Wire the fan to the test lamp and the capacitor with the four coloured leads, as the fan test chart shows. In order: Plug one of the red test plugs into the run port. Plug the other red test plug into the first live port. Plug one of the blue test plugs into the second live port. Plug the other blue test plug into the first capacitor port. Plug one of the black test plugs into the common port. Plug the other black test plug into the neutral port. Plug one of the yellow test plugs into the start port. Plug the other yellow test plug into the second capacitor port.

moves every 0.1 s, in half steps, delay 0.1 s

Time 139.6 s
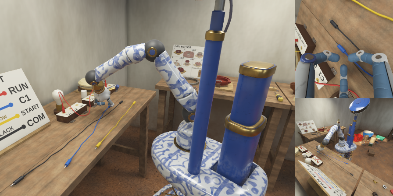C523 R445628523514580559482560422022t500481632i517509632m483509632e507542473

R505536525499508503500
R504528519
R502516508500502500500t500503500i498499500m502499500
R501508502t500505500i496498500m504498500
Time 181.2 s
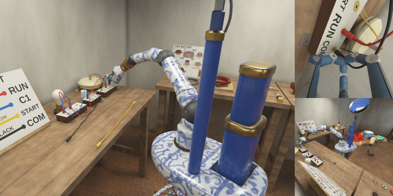C523 R436617602430566526439425524001t500494630i509504634m491504633e527560522

R499506498
hold
hold
hold
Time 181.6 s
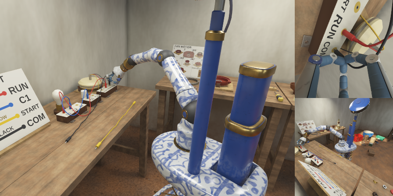C523 R435618602430566526439425525001t500494630i509504634m491504633e527560522

R502508499
R502516499
R500520500
R500524500
R500528500
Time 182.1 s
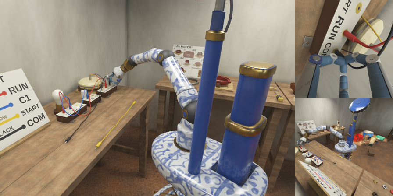C523 R436619602429566527439425524000t500495630i509504634m491505633e527560522

R498526501
R497526499m516491487
R497526499
Rm516490488
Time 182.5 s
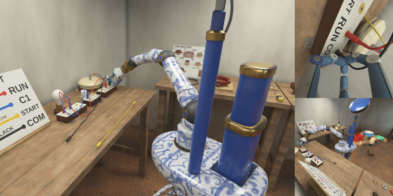C523 R436620602429565527439424524001t500496629i509506633m491506633e528560523

hold
R497524499
R497514499
R497506499
R497500499t500500498i489493491m510493491
R497494499t500492501i500500496m500499496
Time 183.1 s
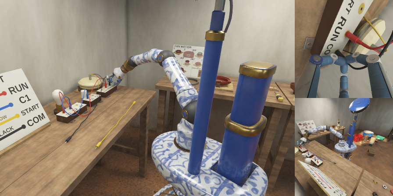C523 R436620602430566526439425525001t500495630i509505634m491505633e528560522

R497494499t500487503i507505499m493504499
R500494500t500488504i508507500m492506500
R503492498t500491502i509506501m492506501
R506492499t500496501i504502501m496503501
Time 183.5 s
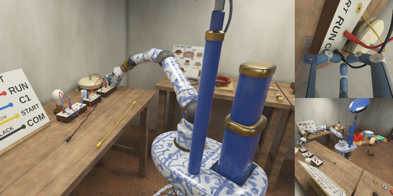C523 R436619602430566526439425525017t500483633i514508632m485508632e527560522

R511484496t500499500m499501500
R518476491497502499500
R521468480492506495500
R520460467485512490500
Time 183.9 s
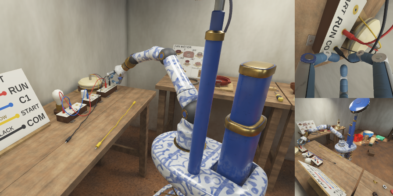C523 R439615601430567526439426527023t500481633i517510633m483510632e529557520

R512458435472520484500
R507458407464528479500
R498464387462530476500
R491472380465528477500
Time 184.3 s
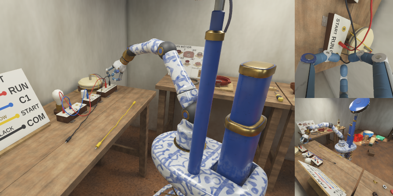C523 R441606584443579521437441551023t500481633i517509633m483510632e526547509

R485482374466526478500
R481488371467524480500
R480492372471522482500
R478496373473522481500
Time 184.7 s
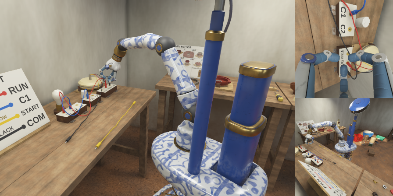C523 R438603556458590509443466575023t500481633i517509633m483510632e522540495

R475498373473520481500
R473504374474520483500
R473506374473520486500
R473508374473518486500
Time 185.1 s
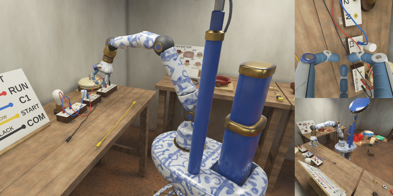C523 R433603528470595497453488588023t500481633i517509633m483510632e519537485

R472510375474518483500
R473514376474520483500e473508470
R471518378473520486500
R472520379473522486500
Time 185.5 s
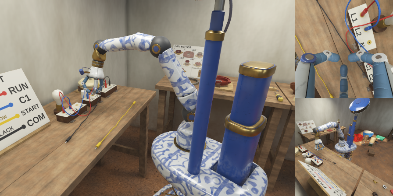C523 R427606500479596481467511594023t500481633i517509633m483510632e514538478

R470524380471522482500
R470530380468522482500
R471538385466526483500
R474544390464528482500
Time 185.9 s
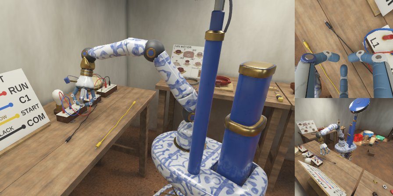C523 R421612473487592463487535593023t500481633i517509633m483510632e507541474

R479548410463528480500
R483550433466526483500
R490548460477518488500
R494540478487510494500
